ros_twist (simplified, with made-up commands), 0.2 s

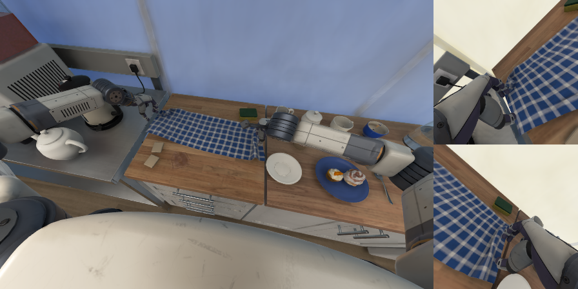R 524 -105 86, 1 0 -100, 100 2 1, 45, tips 15 17 124, 24 77 126, 6 77 125, -10 40 66, -22 39 59. L 580 423 84, 0 0 -100, -98 19 0, 46, tips 15 -16 124, 24 -77 125, 6 -77 125, -10 -40 66, -22 -39 60. Base. Camera 119 12 590, 56 10 -83, 17 -98 0

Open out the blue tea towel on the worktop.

right_twist: {linear: {x: -0.032, y: 0.000, z: -0.084}, angular: {x: 0.03, y: 0.03, z: -0.09}}
right_gripper: {position: 0.045}
right_thumb: {thumb_x: 0.000, thumb_y: 0.000, thumb_z: 0.000}
right_index: {index_x: 0.000, index_y: 0.000, index_z: 0.000}
right_middle: {middle_x: 0.000, middle_y: 0.000, middle_z: 0.000}
right_ring: {ring_x: 0.000, ring_y: 0.000, ring_z: 0.000}
right_little: {little_x: 0.000, little_y: 0.000, little_z: 0.000}
left_twist: {linear: {x: -0.027, y: 0.010, z: -0.086}, angular: {x: 0.00, y: -0.03, z: 0.06}}
left_gripper: {position: 0.046}
left_thumb: {thumb_x: 0.000, thumb_y: 0.000, thumb_z: 0.000}
left_index: {index_x: 0.000, index_y: 0.000, index_z: 0.000}
left_middle: {middle_x: 0.000, middle_y: 0.000, middle_z: 0.000}
left_ring: {ring_x: 0.000, ring_y: 0.000, ring_z: 0.000}
left_little: {little_x: 0.000, little_y: 0.000, little_z: 0.000}
cmd_vel: {linear: {x: 0.000, y: 0.000}, angular: {z: 0.00}}
